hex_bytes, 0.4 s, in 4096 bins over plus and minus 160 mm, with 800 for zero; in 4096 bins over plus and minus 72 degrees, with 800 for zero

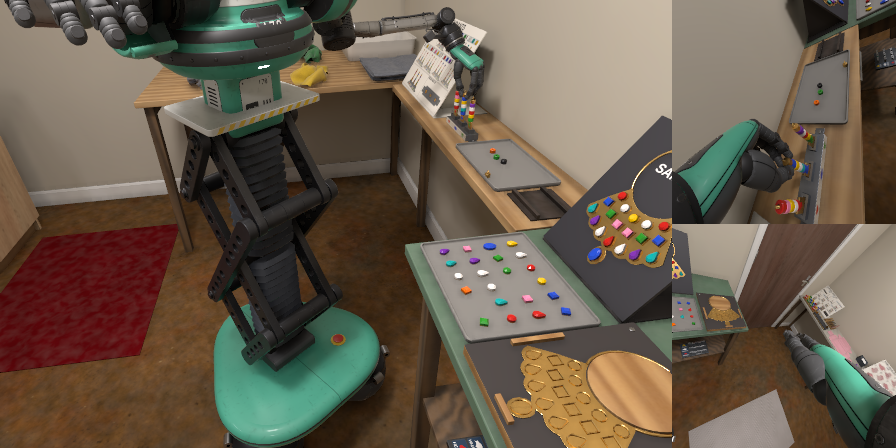R -226 71 418, 0 100 0, 70 0 -72, 30, tips 55 104 74, 27 143 97, 5 153 102, -18 145 97, -40 123 85. L 374 417 1331, 0 100 0, -73 0 68, 4, tips 14 -37 124, 22 -59 126, 4 -53 124, -13 -50 121, -27 -52 110. Base. Camera 1334, -2 55 84, 100 4 0

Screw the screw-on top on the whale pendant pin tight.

800800800800800800B1A8008008008008008008008008008008008008008008008037E6804800803ADEFFF80E7E57F87FE8117FB800800800800800800800800800800800800
